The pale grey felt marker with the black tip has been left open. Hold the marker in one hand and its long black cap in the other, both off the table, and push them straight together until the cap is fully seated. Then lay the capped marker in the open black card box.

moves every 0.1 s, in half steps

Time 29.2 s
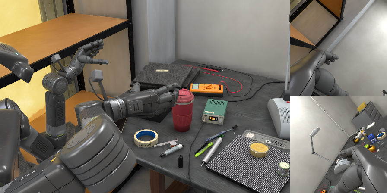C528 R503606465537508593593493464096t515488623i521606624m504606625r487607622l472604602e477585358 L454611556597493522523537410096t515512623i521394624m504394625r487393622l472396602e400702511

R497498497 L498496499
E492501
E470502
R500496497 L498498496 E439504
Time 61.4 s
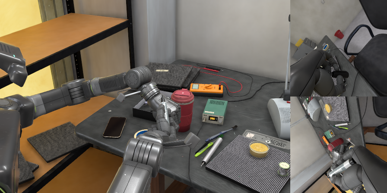C528 R508612438501466594536588531008t515531624i525554626m506554625r490543556l478542551e469609312 L514657482525596487438526574006t518468606i518439608m506455564r490457556l478458551e425646540

R504502491497504501500 L476400486465488508500
R504502491497504501500 L478398481466486510500
R504500491500504500500 L481396475466486510500
R504500491500504500500 L485398471466486510500e512470499
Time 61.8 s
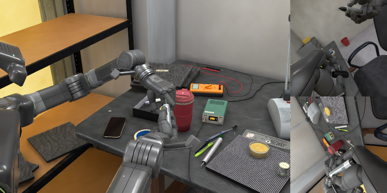C528 R509613436504467594536589530008t515531624i525554626m506554625r490543556l478542551e468609311 L510636477521592466429538560006t518468606i518439608m506455564r490457556l478458551e425641541

R504500491499504502500 L490402466466486510500e515468496
L493406459468484511500
R500498496500502500500 L497410452468484511500
L500416445468484511500
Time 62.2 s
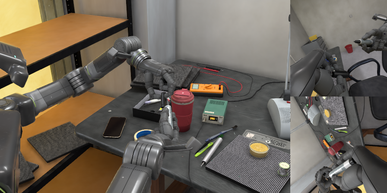C528 R510613435506468594536589528008t515531624i525554626m506554625r490543556l478542551e467609311 L509618468519584448420544542006t518468606i518439608m506455564r490457556l478458551e429635540

L504422442470484512500
L504430444473484509500
L503444453479486507500
L500462467484490506500
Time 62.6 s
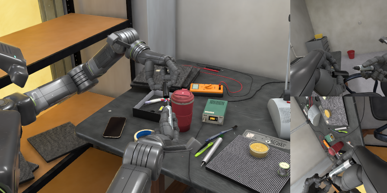C528 R510613434506467594536589528008t515531624i525554626m506554625r490543556l478542551e467609311 L510605457519575437414544526006t518468606i518439608m506455564r490457556l478458551e434629535

L498478481
L499488493496498500500
L499494497
hold
hold
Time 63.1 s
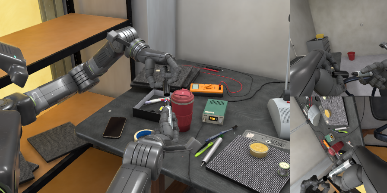C528 R510613435506467594536589528008t515531624i525554626m506554625r490543556l478542551e467609311 L510603455520573435413544523006t518468606i518439608m506455564r490457556l478458551e435628534

L496498498
L496498494498498499500
L495500487
L495502482499496497500
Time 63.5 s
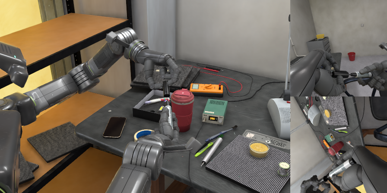C528 R510613435506467594536589528008t515531624i525554626m506554625r490543556l478542551e467609311 L510603453521573434413545522006t518468606i518439608m506455564r490457556l478458551e436628534

L495506478e501496498
L497508474
L498510477
R497498501m500497498 L498512477
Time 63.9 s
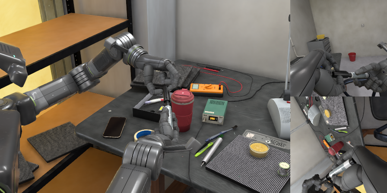C528 R510613434506467594536589528008t515531624i525554626m506554625r490543556l478542551e467608311 L510605448522572435413545521006t518468606i518439608m506455564r490457556l478458551e436628533

L499510479
L498508481
L497506483
L498506486t499498499i501505497l501501501
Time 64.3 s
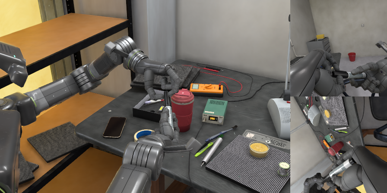C528 R510613434506468594536589528008t515531624i525554626m506553625r490543556l478542551e467608311 L510607445522572435413545521005t518467606i518439608m506455564r490457556l478458551e438629532

Rt503514496i496488495m500496499 L498506486t500497499i501506497
Rt503516495i496487494m500496498 L497506488t500496499m500500499
Rt504518494i496486494m500495498 Lt501494497i501507496
L496502494500500500500t501493497i501508496l500499499
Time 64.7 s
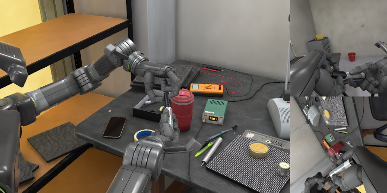C528 R510614434506468594535589528008t515531624i525554626m506553625r490543556l478542551e467609310 L510608443522572434413545521006t517468607i518440607m506455562r490457556l479459552e438629532

Lt501492496
Rt503517495 Lt501491496r500500499
hold
hold
L497502496497502501500
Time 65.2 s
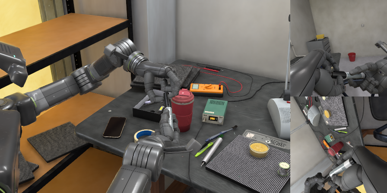C528 R510614434506468594535589528008t515531624i525554626m506553625r490543556l478542551e467609310 L510608443522572434413546521006t517468607i518440607m506455562r490457556l478458551e438629532

L500502496495504502500
L500504496494506504500
L499506493493508505500
L500508487494506504500
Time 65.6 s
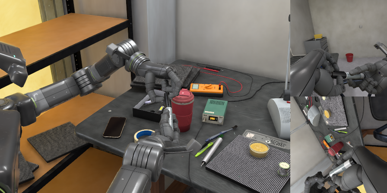C528 R510614434506468594535589528008t515531624i525554626m506553625r490543556l478542551e467609310 L510608443518570431413545522006t517468607i518440607m506455562r490457556l478458551e439631531

L499512479497504501500
L497512474
L496516471
Rt501516495i497489496m499493496 L497518470
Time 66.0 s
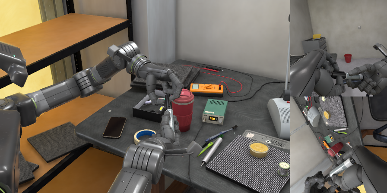C528 R510614433507468594535589528007t515532624i525554626m506553625r490543556l478542551e467610310 L511608441518569430413545522006t517468607i518441607m506454561r490457556l478458551e439632531

L496520467
L496520467
L494520466
L493520468
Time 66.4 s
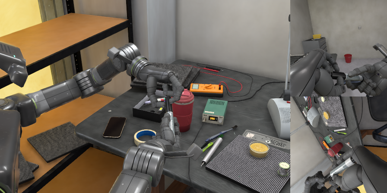C528 R511615432507468594535589528006t514533623i526555626m506554624r490543556l478542551e466610309 L511609440518569430413545521007t517470608i519442607m506454560r490457556l478458551e440632530

hold
hold
Lt501490494
hold
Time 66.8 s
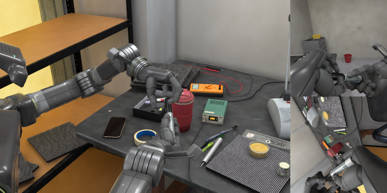C528 R511615432507468594535589528006t514533623i526555626m506554624r490543556l478542551e466610309 L511609439518569430413545522005t518469608i519445605m506454560r490457556l478458551e440632530

hold
Lt500495497i500502499m500500502
Lt500501500i500501500m500500501
Li500499500
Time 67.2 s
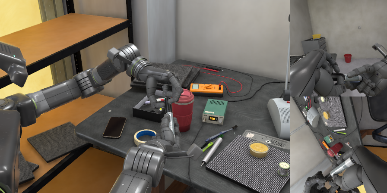C528 R510614433506467594535589528007t514532623i526554626m506554624r490543556l478542551e466611309 L510610438517569430413544523005t519469608i519445605m506454560r490457555l478458551e440632530

Lt500502500i500498500m500500501
Lt499503500i499497500
Rt502513496i496490496m500493497 Lt499504500i499496500r500501501
Lt498508499i498489501m500501505r500503504l500500503
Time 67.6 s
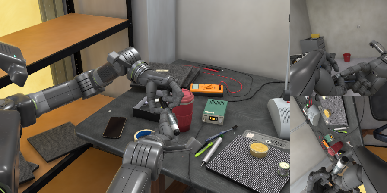C528 R510614435506468595536589528008t514532623i525555626m505555625r490543556l478542551e467608311 L511611436517569430413544523011t518473607i518441605m506454561r490457555l478458551e441632528

Rt503514496i496489496 Lt498511501i498487502r500503509l500501504
Rt503516495m500491496 Lt498510501m500502508r500502507l501502506
Lt499501499m500501505r500503508l500501503
Lt500497498m500500504r500500507
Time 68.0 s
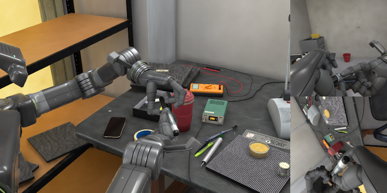C528 R510613435506468595536589528008t513533623i525555627m506555625r490543556l478542551e467608311 L511612436517569430413544523024t516481607i517429607m506456569r490461565l478459556e441632528

Li500499500m500502507r500500507l500500502
L497498505t500498499m500501507r500499505
L497494512t500499500m500500507
L497488521r500500502l500501501
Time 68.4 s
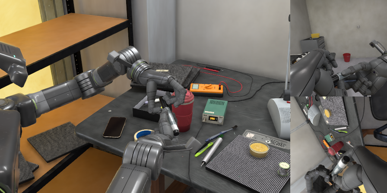C528 R510613435506468594536589528008t513533623i525555627m506555625r490543556l478542551e467608311 L511611437517569430413544523021t517478606i517428607m506456577r490459571l478460558e441632529

Rt503510498i497491497m500493497 L497482530m500499500r500500502l501501501
L496480531497500501500m500500499r500500501l501501501
Rm500494497 L497482530495502502500m500500498r500500499
R498498499t502511497 L498484523489506504500m500501498r500500497e492506507
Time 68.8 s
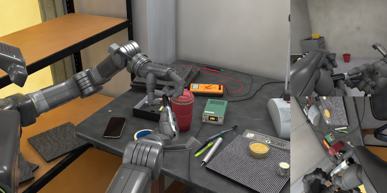C528 R510613435506467594536589528008t514532624i525555627m506554625r490543556l478542551e467608311 L510608443515568428413544523021t517478606i517428607m506456576r490459572l479461559e439632531

R498496499502500501500 L499486515481510507500e496516503
R498494499503500504500 L501488507476512508500m500500499r500500498
R498494499 L502492501471514510500r500500498
R501494498502500501500 L501492498471516510500r500500498
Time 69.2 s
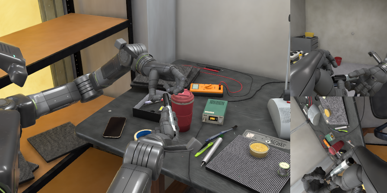C528 R510612434507466594534589530008t514532624i525555627m506554625r490543556l478542551e467609311 L510606444504555416412542523021t517478606i517428607m506456574r490459569l479461559e439637530

R498492499504500502500 L501492498471516510500r500500498
R498492499 L502492496468516511500r500500498
R498492499503500504500 L501496494468516511500
R499494497 L500500491468516511500
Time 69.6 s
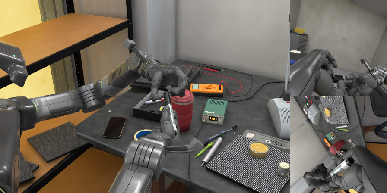C528 R511611434507464593533589531008t514532624i525555627m506554625r490543556l478542551e467610310 L511604443491535407412541524021t517478606i517428607m506456574r490459567l479461559e442646526

R498494499504500502500 L500502487470514512500
R498492499504500502500 L500504482470514512500
R498492499 L500506482470514512500
R498492499502500501500t500512496i498492497m500495498 L501508480468516511500
